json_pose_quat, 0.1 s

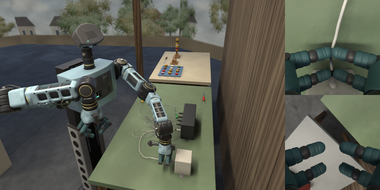R 368 -300 316, 0 0 -100, 41 91 0, 18, tips 19 -17 109, 19 17 109, -19 17 109, -19 -17 109. L 554 -30 25, 4 1 -100, -30 95 0, 0, tips 19 5 109, 19 -7 110, -19 -9 108, -19 8 108. Base. Camera 935 -742 853, -52 72 -47, 83 56 -5
{"right": {"position": [0.368, -0.300, 0.316], "rotation": [0.001, 0.211, 0.978, -0.002], "gripper": 0.018, "thumb": [0.019, -0.017, 0.109], "index": [0.019, 0.017, 0.109], "middle": [-0.019, 0.017, 0.109], "ring": [-0.019, -0.017, 0.109]}, "left": {"position": [0.554, -0.030, 0.025], "rotation": [0.018, -0.152, 0.988, 0.003], "gripper": 0.000, "thumb": [0.019, 0.005, 0.109], "index": [0.019, -0.007, 0.110], "middle": [-0.019, -0.009, 0.108], "ring": [-0.019, 0.008, 0.108]}, "base": [0.000, 0.000, 0.000]}

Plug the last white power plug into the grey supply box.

{"right": {"position": [0.370, -0.299, 0.315], "rotation": [0.000, 0.211, 0.978, -0.003], "ring": [-0.019, -0.018, 0.109]}, "left": {"position": [0.555, -0.028, 0.024], "rotation": [0.015, -0.152, 0.988, 0.004], "thumb": [0.019, 0.000, 0.106], "index": [0.019, 0.000, 0.105], "middle": [-0.019, -0.004, 0.105], "ring": [-0.019, 0.003, 0.105]}}
